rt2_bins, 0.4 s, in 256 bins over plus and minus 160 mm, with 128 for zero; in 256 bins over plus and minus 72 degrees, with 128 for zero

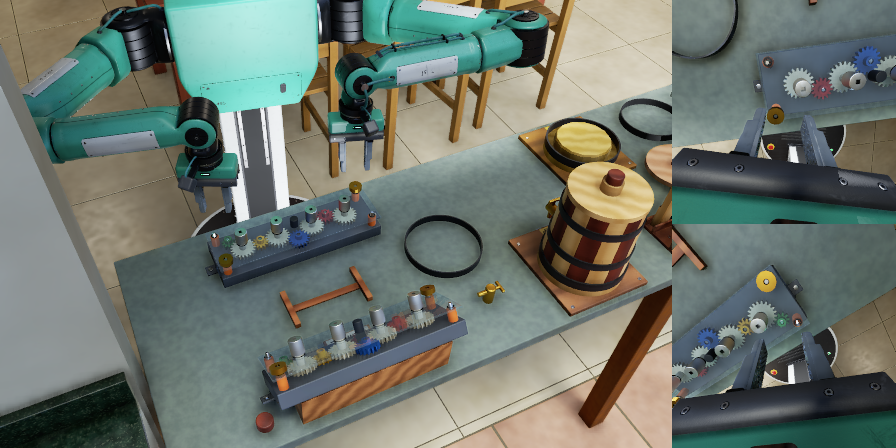R 474 -120 169, 0 0 -100, -23 -97 0, 40. L 408 184 162, 12 -3 -99, -10 -99 1, 40. Base. Camera 1423 -74 1092, -67 14 -73, 21 98 -1

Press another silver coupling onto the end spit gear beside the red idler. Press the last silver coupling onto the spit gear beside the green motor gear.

0 126 122 133 128 128 126 162 121 137 139 130 139 137 162 128 128 128
